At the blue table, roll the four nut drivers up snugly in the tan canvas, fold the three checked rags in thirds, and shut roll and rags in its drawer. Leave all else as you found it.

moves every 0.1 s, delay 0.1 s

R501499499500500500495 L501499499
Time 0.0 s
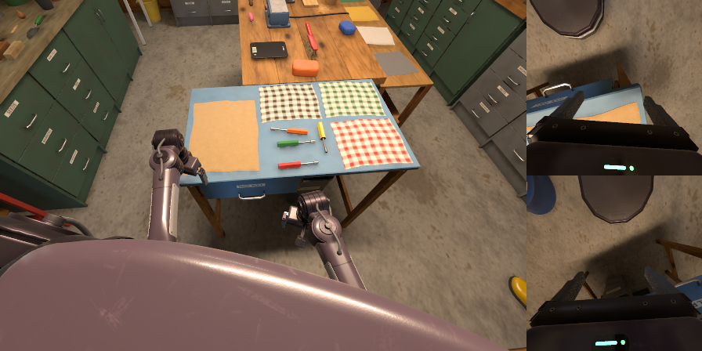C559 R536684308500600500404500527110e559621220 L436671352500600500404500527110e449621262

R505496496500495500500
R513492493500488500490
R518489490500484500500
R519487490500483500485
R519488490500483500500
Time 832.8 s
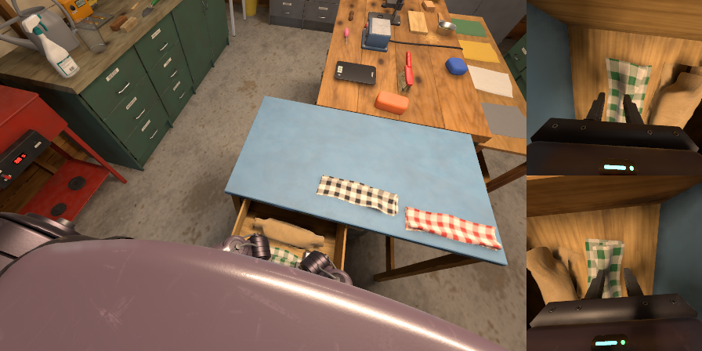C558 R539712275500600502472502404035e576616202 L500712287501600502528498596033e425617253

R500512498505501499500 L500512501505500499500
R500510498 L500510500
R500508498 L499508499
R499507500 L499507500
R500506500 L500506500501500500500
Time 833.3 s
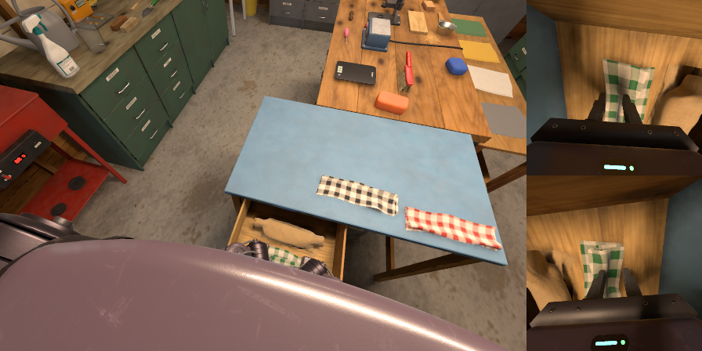C558 R539718274502600508472508404032e579616204 L500718287502600508528492596030e425617257

R500503499 L500504499
hold
R499500499501500499497
R500500499501500499508
hold
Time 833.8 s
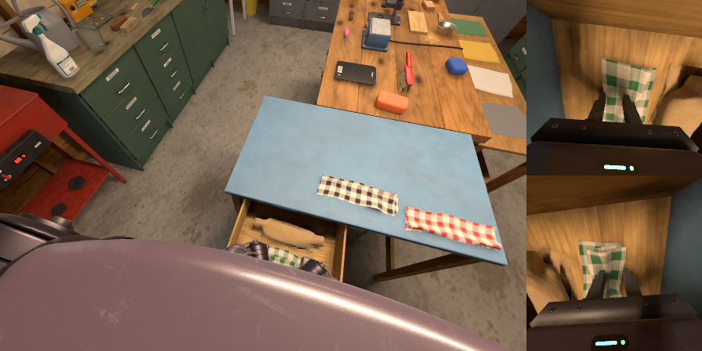C558 R539719274503600508472509404032e579616205 L500719287502600508528491596030e426617258

hold
hold
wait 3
R499501500 L500501499
R499502500
R500502500
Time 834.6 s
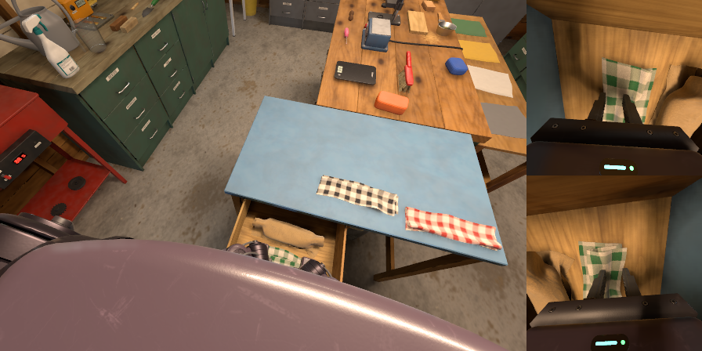C558 R539720274503600508472509404030e579616206 L500720287502600508528492596030e426617258

R500501499 L500500500
R500501499 L500501500
R500502499500500500496 L500501499500500500495
R500502500
L499500499
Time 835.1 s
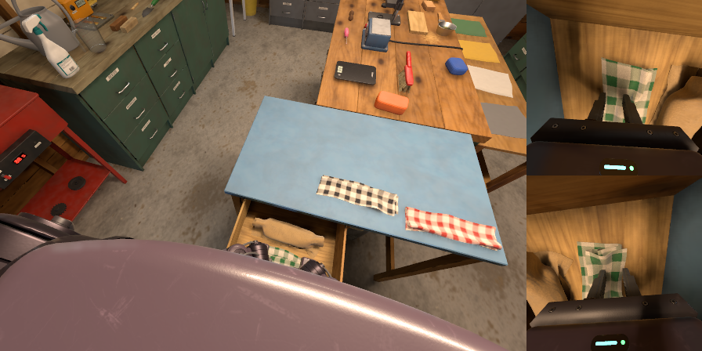C558 R539721274503600508472509404030e579617206 L500720287502600508528492596030e426618258

R500502500 L499501500
hold
hold
R500501500500500500495 L500501500500500500496
hold
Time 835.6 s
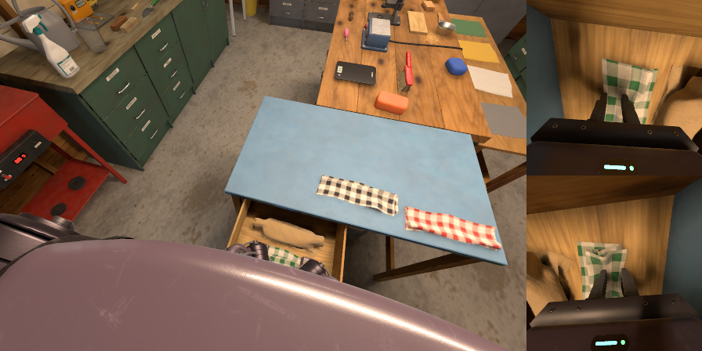C558 R539721275503600508472508404026e579617207 L500720288502600508528492596025e426618258

L500501501
R500502500
R500502501500500500496 L500501500500500500495
R501501501 L500501501
R501501502500500500495 L500501502500500500496
